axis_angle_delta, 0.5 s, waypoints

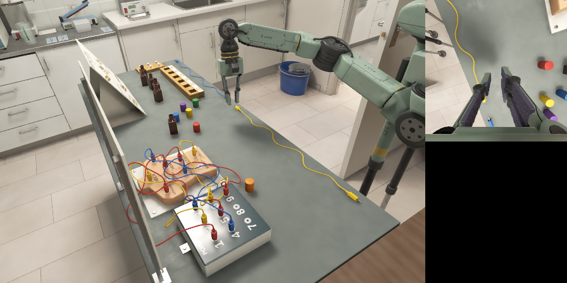R 544 -505 107, 8 20 -98, 95 -32 1, 21. Base. Camera 1032 283 611, -35 -71 -60, -87 49 -7

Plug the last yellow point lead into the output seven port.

position: -7.2 -6.1 -2.4; rotation: -0.54 0.11 0.84 21.7
base: 0.0 0.0 0.0
